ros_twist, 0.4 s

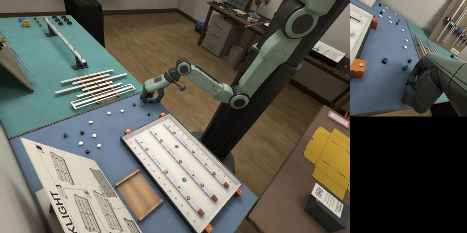R 407 -354 799, 4 -3 -100, 80 -59 5, 1, tips 22 40 128, 24 69 130, 8 53 83, -13 49 73. Base. Camera 975 104 1469, -63 -32 -70, -63 74 23

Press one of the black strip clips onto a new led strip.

twist: {linear: {x: 0.003, y: 0.017, z: 0.071}, angular: {x: 0.00, y: 0.00, z: -0.09}}
gripper: {position: 0.000}
thumb: {thumb_x: 0.000, thumb_y: 0.000, thumb_z: 0.000}
index: {index_x: 0.000, index_y: 0.000, index_z: 0.000}
middle: {middle_x: 0.000, middle_y: 0.000, middle_z: 0.003}
ring: {ring_x: 0.000, ring_y: 0.000, ring_z: 0.000}
cmd_vel: {linear: {x: 0.000, y: 0.000}, angular: {z: 0.000}}
